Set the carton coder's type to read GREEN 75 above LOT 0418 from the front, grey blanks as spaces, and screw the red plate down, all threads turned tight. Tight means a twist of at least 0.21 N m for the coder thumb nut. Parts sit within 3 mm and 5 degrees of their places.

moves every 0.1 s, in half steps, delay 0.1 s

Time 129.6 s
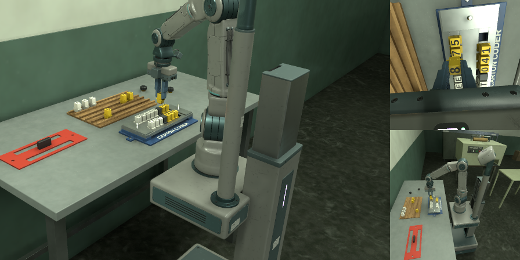C526 R484658644499600500582501443019e530557584

R587518486e492504446
R558534491
R528542495
R506538500
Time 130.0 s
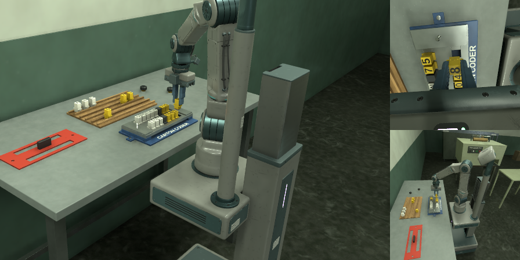C526 R499662642500600500582500443019e529557573

R500524500
R500512500
R500504500
hold
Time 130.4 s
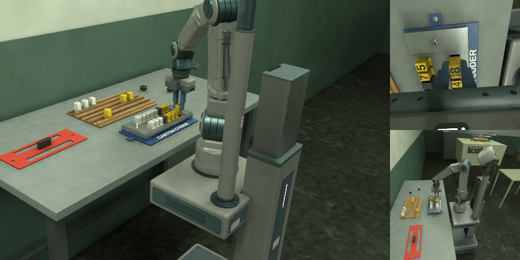C526 R500667642500600500582500443019e529557577

hold
hold
R500504500
R500508500
R500512500
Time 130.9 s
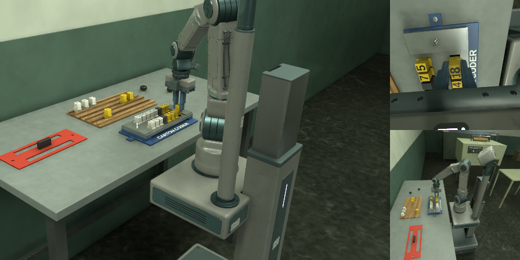C526 R500667642500600500582500443019e530557577

R500512500
R500512500
R500512500
R500512500
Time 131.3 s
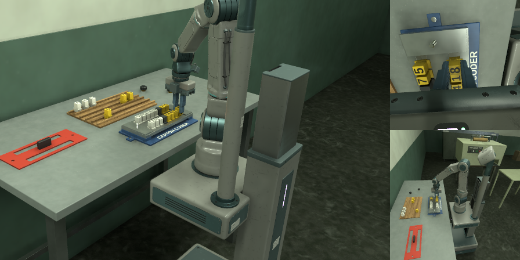C526 R500670642500600500582500443019e530557580

R500510500
R500506500
hold
hold
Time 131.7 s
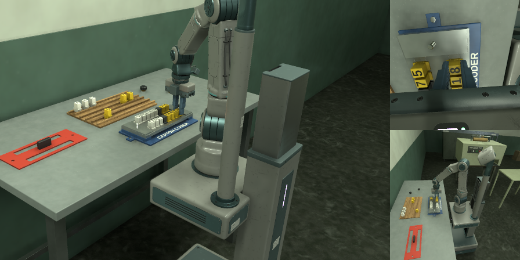C526 R500672642500600500582500443019e530557582

R500500500500500500517
hold
hold
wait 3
R498478499
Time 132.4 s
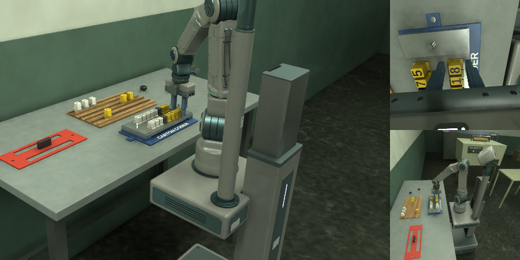C526 R500672642500600500582500443036e530557582

R492456494
R463454477
R431468458
R412484446500498500500
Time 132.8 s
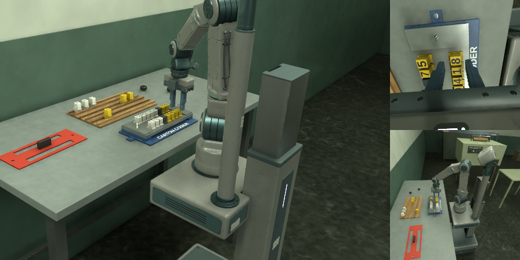C526 R497665640500600500582500443036e529557575

R408494441e492500492
R406500440e491500506
R406502440
R406500440
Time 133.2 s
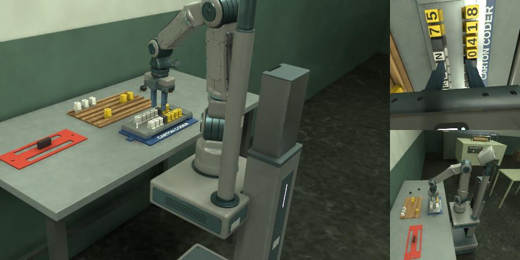C526 R479663628500600501582500443036e528557573

R406500440
R404500440
R404502442498498501500
R406500442
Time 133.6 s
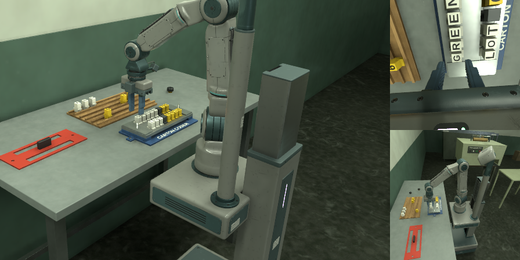C526 R460663616501600501583500444036e527557585

R406502440
R405500438
R406502440
R406500442
